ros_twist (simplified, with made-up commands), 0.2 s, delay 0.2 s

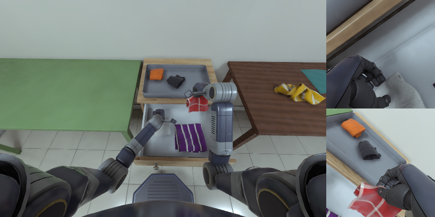R 510 -173 977, 9 0 -100, 99 7 9, 0, tips 16 61 119, 21 74 125, 4 72 125, -12 69 122, -27 71 109. L 545 4 698, 11 -11 -99, -99 3 -11, 26, tips 15 -26 124, 21 -68 125, 4 -67 125, -13 -66 122, -28 -67 110. Base. Head 0 56. Camera 104 -1 1490, 56 0 -83, 0 -100 0

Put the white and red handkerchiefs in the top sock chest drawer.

right_twist: {linear: {x: 0.000, y: 0.000, z: 0.000}, angular: {x: 0.00, y: 0.00, z: 0.00}}
right_gripper: {position: 0.000}
right_thumb: {thumb_x: 0.000, thumb_y: 0.000, thumb_z: 0.000}
right_index: {index_x: 0.000, index_y: 0.000, index_z: 0.000}
right_middle: {middle_x: 0.000, middle_y: 0.000, middle_z: 0.000}
right_ring: {ring_x: 0.000, ring_y: 0.000, ring_z: 0.000}
right_little: {little_x: 0.000, little_y: 0.000, little_z: 0.000}
left_twist: {linear: {x: 0.034, y: 0.007, z: 0.009}, angular: {x: -0.04, y: -0.44, z: 0.00}}
left_gripper: {position: 0.028}
left_thumb: {thumb_x: 0.000, thumb_y: 0.000, thumb_z: 0.000}
left_index: {index_x: 0.000, index_y: 0.005, index_z: 0.001}
left_middle: {middle_x: 0.000, middle_y: 0.000, middle_z: 0.000}
left_ring: {ring_x: 0.000, ring_y: 0.000, ring_z: 0.000}
left_little: {little_x: 0.000, little_y: 0.000, little_z: 0.000}
cmd_vel: {linear: {x: 0.000, y: 0.000}, angular: {z: 0.00}}
head: {pan: 0.00, tilt: 0.00}
